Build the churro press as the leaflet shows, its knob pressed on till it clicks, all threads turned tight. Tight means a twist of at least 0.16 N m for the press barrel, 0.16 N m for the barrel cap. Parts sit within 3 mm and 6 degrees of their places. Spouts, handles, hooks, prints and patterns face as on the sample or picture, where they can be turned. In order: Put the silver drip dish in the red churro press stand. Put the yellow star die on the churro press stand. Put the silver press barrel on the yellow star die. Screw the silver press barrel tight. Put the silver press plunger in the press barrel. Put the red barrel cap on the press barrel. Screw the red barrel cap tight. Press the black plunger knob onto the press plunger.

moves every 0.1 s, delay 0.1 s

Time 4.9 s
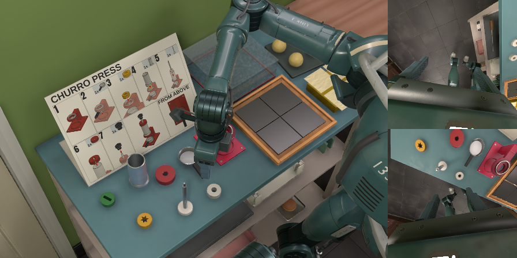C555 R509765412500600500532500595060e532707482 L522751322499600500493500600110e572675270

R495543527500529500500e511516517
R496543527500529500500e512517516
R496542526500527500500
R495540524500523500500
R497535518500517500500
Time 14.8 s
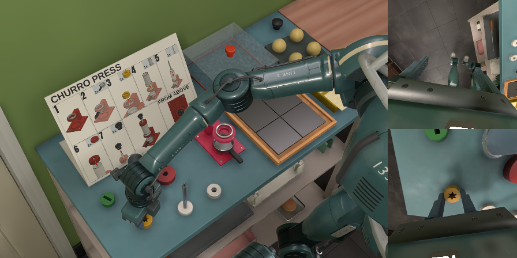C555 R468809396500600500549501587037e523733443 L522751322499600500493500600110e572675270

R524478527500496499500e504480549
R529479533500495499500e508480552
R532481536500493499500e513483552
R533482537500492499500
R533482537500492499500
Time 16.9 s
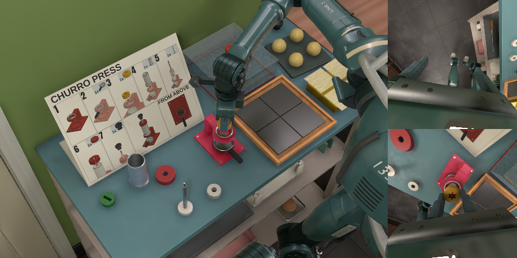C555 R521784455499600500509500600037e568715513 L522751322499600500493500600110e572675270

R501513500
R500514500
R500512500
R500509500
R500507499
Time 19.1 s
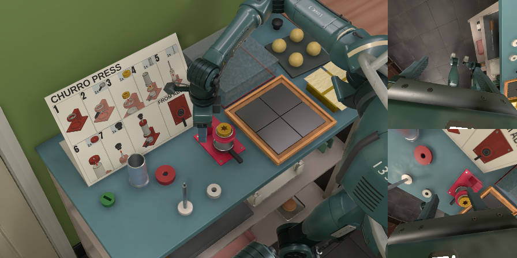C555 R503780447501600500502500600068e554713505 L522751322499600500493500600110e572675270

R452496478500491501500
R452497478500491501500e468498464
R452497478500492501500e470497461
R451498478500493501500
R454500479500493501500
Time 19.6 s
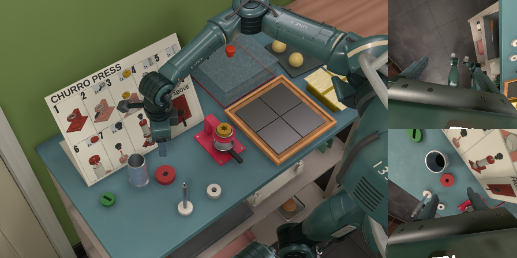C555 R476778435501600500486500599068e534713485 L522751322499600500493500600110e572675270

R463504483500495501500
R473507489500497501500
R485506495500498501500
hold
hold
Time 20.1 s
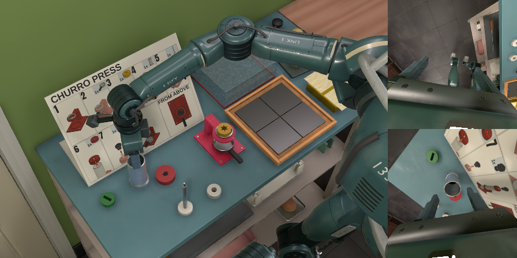C555 R461780428500600499479501598068e525716467 L522751322499600500493500600110e573675270

hold
R500510500
R500521500
R500526500
R500525500
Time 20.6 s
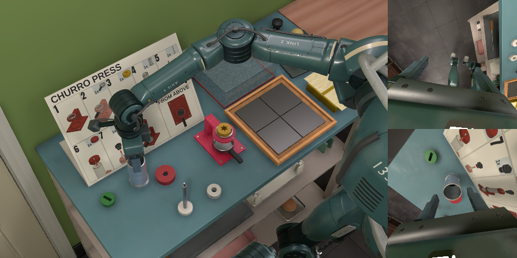C555 R461786428500600499479501598068e525718467 L522751322499600500493500600110e573675270

R500521500
R500516500
R500508500
R500502500
hold
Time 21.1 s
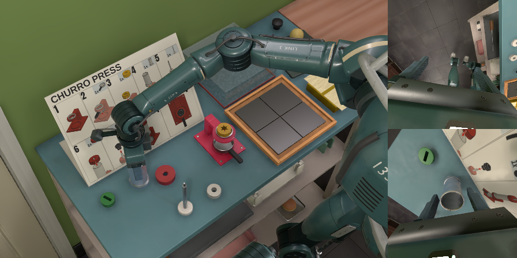C555 R461794428500600499479501598068e525723465 L522751322499600500493500600110e573675270

R500500500
R500500500500500500460
R500500500500500500460
R500500500500500500460
R500500500500500500460
R500500500500500500460
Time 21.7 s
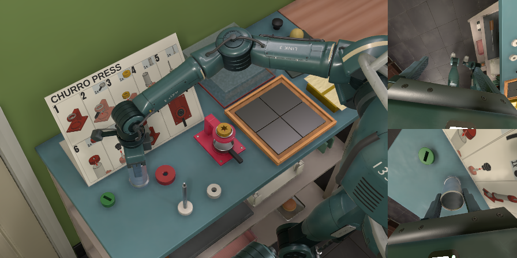C555 R461794428500600499479501598048e525723465 L522751322499600500493500600110e573675270

R500500500500500500490
R500500500500500500490
R500500500500500500490
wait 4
R500488500
R501475501500499500500
R508465504500498500500
R518462509500496500500
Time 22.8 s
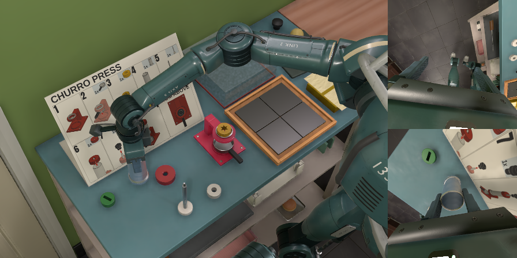C555 R462787428500600499478500598047e525720466 L522751322499600500493500600110e572675270

R529466514500494499500
R538473518500493499500
R544480520500493499500
R546485521500493499500e528490540
R547487522500492499500e531492538
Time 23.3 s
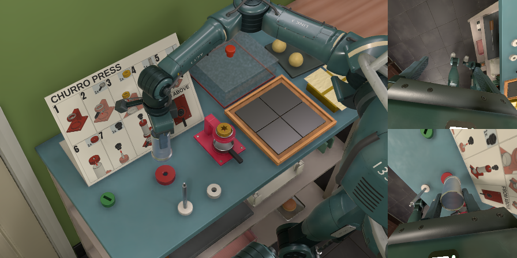C555 R481772437499600500467500594047e535711486 L522751322499600500493500600110e572675270

R547488522500492499500e533494535
R547489522500492499500e535496532
R547489521500492499500
R547490521500493499500
R544491520500494499500
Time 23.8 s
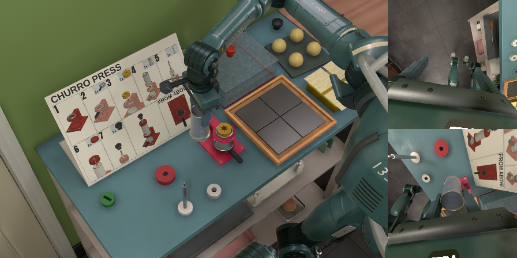C555 R507766449499600500453500588047e554708505 L522751322499600500493500600110e573675270

R536497517500495499500
R526502512500497499500
R514503506
hold
hold
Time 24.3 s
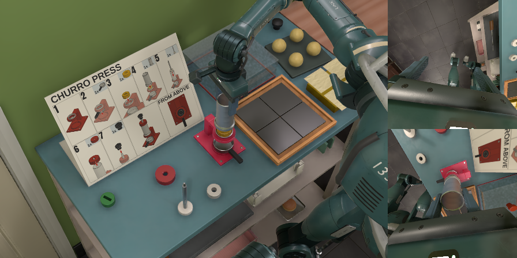C555 R521765455500600500448500585047e569711513 L522751323499600500493500600110e573675270

R500500500
R500502501500499500500
R500508501500496500500
R500515500500493500500
R500517500500493501500
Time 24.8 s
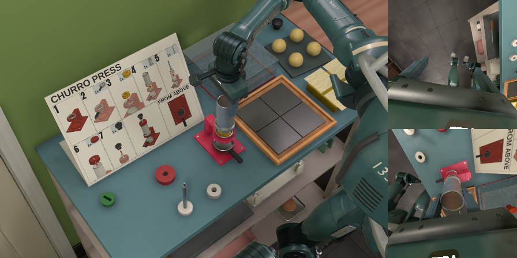C555 R521768455500600500444500583047e569711513 L522751322499600500493500600110e573675270

R500515500500494501500
R500511500
R500508500
R500505500
hold
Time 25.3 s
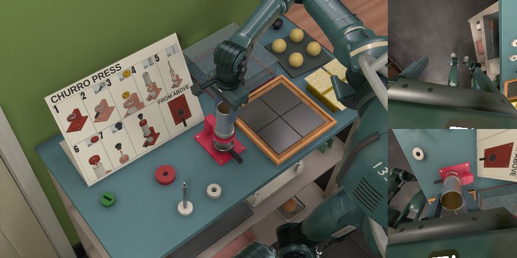C555 R521774455499600500439500579047e569713513 L522751322499600500493500600110e573675270

hold
R500504500500523500500
R500504500500545500500e499498499
R500503500500554500500e499496499
R500503500500555500500
R500503500500555500500
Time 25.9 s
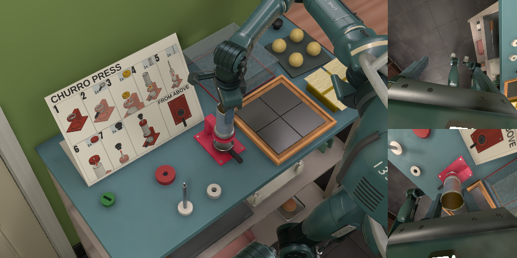C555 R521774455500600500488500599047e569712513 L522751322499600500493500600110e572675270

R500503500500555500500
R500503500501555500500
R500503500501555500500
R500503500501555500500
R500503500501555500500e500499500
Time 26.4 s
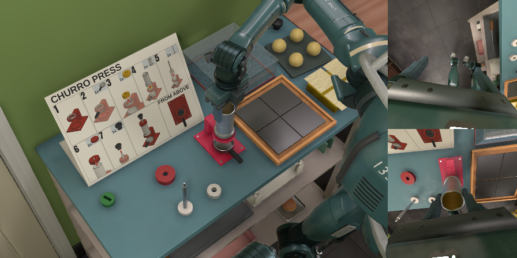C555 R521774455500600500579500562047e569713513 L522751322499600500493500600110e572675270

R500503500501555500500
R500503500501555500500
R500503500501555500500
R500502500501555500500e499499499
R500502500501555500500
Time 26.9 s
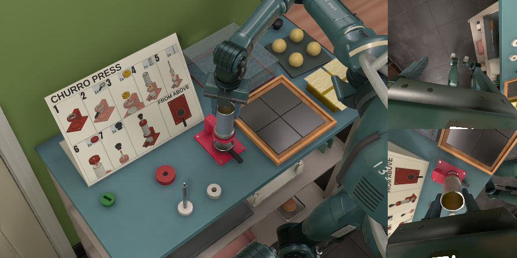C555 R521774455500600500594500465047e569713513 L522751322499600500493500600110e572675270

R500502500501555500500
R500502500501554500500
R500502500501554499500e499499499
R500502500501555499500
R500502500501555500500
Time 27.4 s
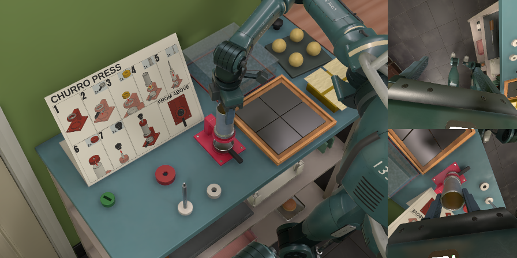C555 R521774455500600499519499402047e569713513 L522751322499600500493500600110e572675270

R500502500500555499500
R500502500500555499500e499499498
R500502500500555499500
R500502500500555500500
R500501500500555500500
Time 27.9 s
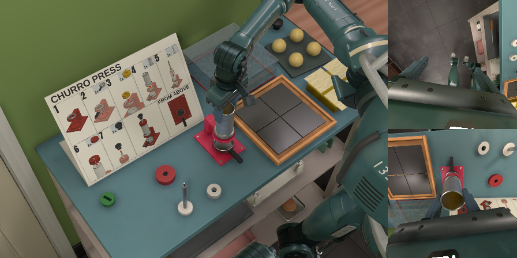C555 R521774455499600499425499433047e569713513 L522751322499600500493500600110e572674270

R500501500500555500500
R500501500500555500500e499497499 Le500501500
R500501500500551500500
R500501500500532500500
hold
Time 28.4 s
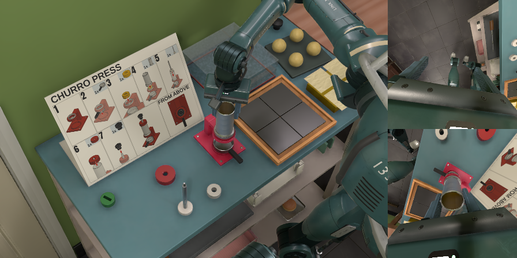C555 R521774455499600500404499528047e569713513 L522751322499600500493500600110e572675270

R500501500500502500500
hold
hold
R500501500500500500515
hold
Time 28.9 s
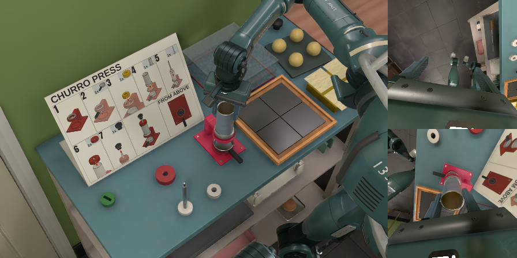C555 R521774455499600500407499537047e569713513 L522751322499600500493500600110e572675270

hold
hold
R500500500500498500500
R500500500500492500500
R500499500500483500500
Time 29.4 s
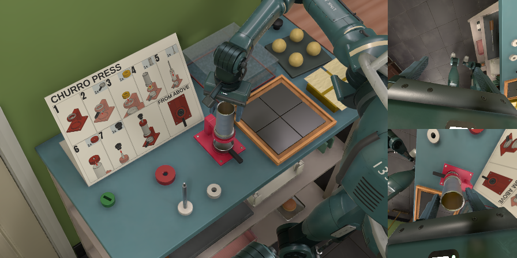C555 R521775455499600500407500536062e569713513 L522751322499600500493500600110e572675270

R500499500500468500500
R500500500500454499500
R500500500500448500500
R499500500500447500500
R500500500500447500500e500498499
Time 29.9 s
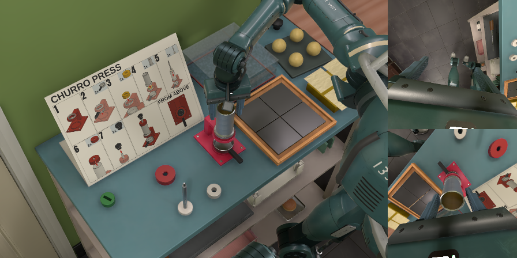C555 R521774455500600500404500471062e569713513 L522751322499600500493500600110e572675270

R500500500500447500500
R500500500500447500500
R500500500500448500500
R500500500500448500500
R500500500500447499500e500498499
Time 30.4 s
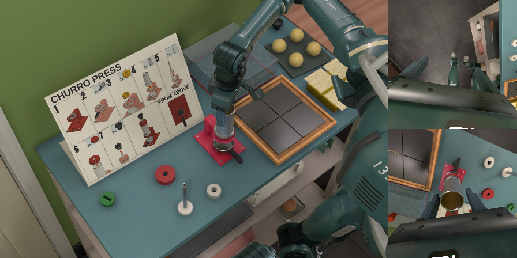C555 R521774455500600500473500404062e569713513 L522751322499600500493500600110e572675270

R500500500500447499500
R500500500499447500500
R500500500499447500500
R500500500500447500500
R500500500500447500500e500497499
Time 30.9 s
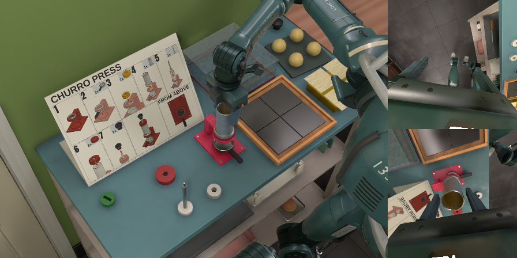C555 R521774455500600500567500425062e569713513 L522751322499600500493500600110e572675270

R500500500500447500500
R500500500500447500500
R500500500500447499500
R500500500500447499500
R500500500500447500500
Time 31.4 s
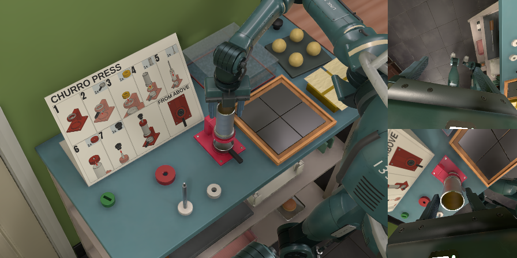C555 R521774455500600500599500517062e568713513 L522751322499600500493500600110e572674270

R500500500499447500500e501497500 Le501500500
R500500500500447500500
R500500500500447500500
R500500500500447499500
R500500501500448499500
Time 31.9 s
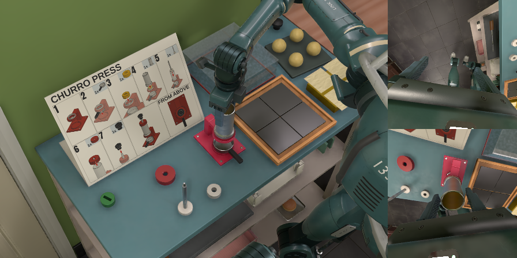C555 R521774455500600500539500592062e568712513 L522751322499600500493500600110e572674270

R500500500500447500500
R500500500500447500500
R500500500500451500500e500497500 Le501500500
R500500500500469500500
hold
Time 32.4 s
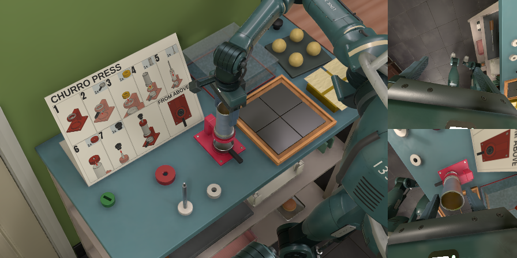C555 R521774455500600500445500583062e569712513 L522751322499600500493500600110e572674270

R500500500
hold
R500500500500500500460
R500500500500500500460
R500500500500500500460
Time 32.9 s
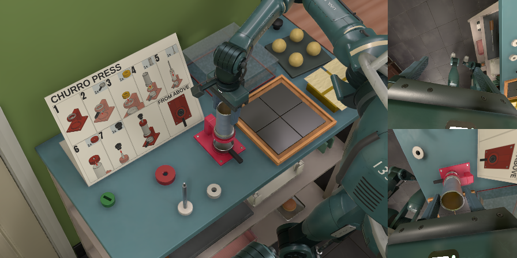C555 R521774455500600500437499578053e569712513 L522751322499600500493500600110e572674270

R500500500500500500460
R500500500500504500490
R500500500500522500490
R500500500500542500490
R500500500500551500500
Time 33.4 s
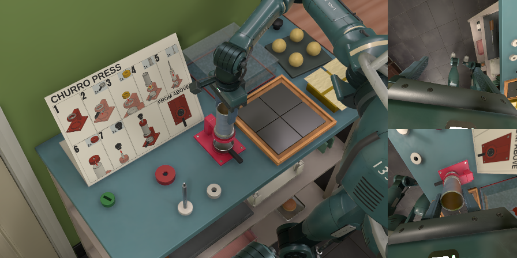C555 R521774455500600500457500590048e568712513 L522751322499600500493500600110e572674270

R500500500500552500500
R500500500500552500500
R500500500500552500500e500498499
R500500500500552500500
R500500500501552500500
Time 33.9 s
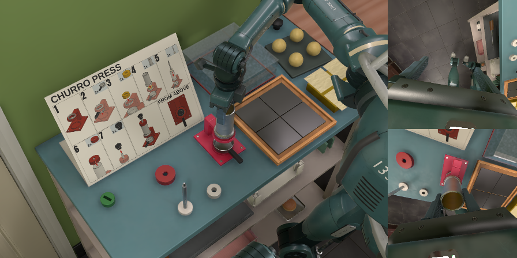C555 R521774455500600500551500586048e568713513 L522751322499600500493500600110e572674270

R500499500501552500500
R500499500501552500500
R500499500501552500500e500498499
R500499500501552500500
R500499500501552500500
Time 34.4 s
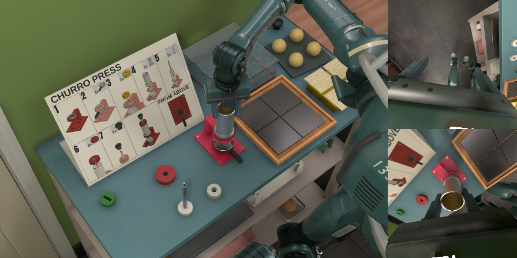C555 R521774455500600499600500504048e569713513 L522751322499600500493500600110e572674270

R500499500501552500500
R500499500501552500500
R500499500501553500500e498497499 Le501500500
R500499500501553499500
R500499500501552499500
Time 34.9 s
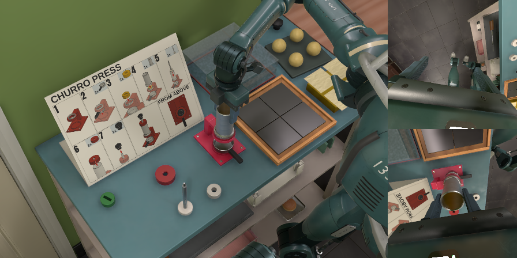C555 R521775455500600499558499419048e569713513 L522751322499600500493500600110e572674270

R500499500501552499500
R500498500501552499500
R500498500501552499500
R500498500501552499500e498497498
R500498500501552499500
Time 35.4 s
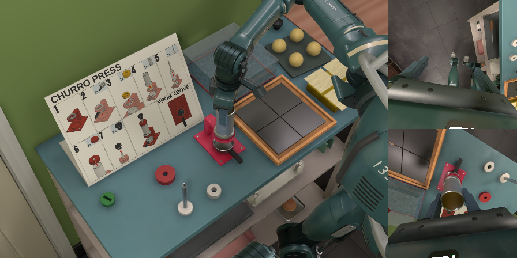C555 R521775455499600499464499407048e569713513 L522751322499600500493500600110e572674270

R500498500500552499500
R500498500500553499500
R500498500500553499500
R500498500500552499500e498497499 Le501500500
R500498500500550499500
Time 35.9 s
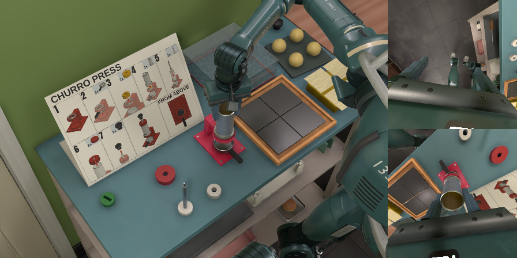C555 R521775455499600500402499479048e569713513 L522751322499600500493500600110e572674270

R500498500500541499500
R500498500500530499500
R500498500500516499500
hold
R500497500500501499500
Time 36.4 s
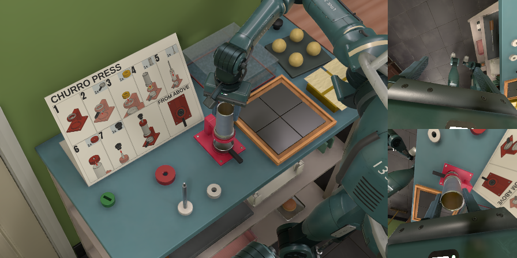C555 R521775455499600500406499535048e569713513 L522751322499600500493500600110e572674270

hold
hold
R500497500500500499514
hold
hold
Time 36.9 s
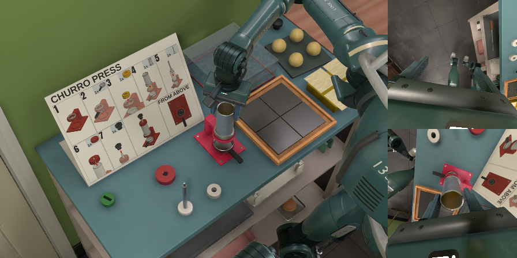C555 R521774455499600500406499535059e569713513 L522751322499600500493500600110e572674270

hold
R500501500500498500500
R501502500500492500500
R501503500500483500500
R500502500500469500500
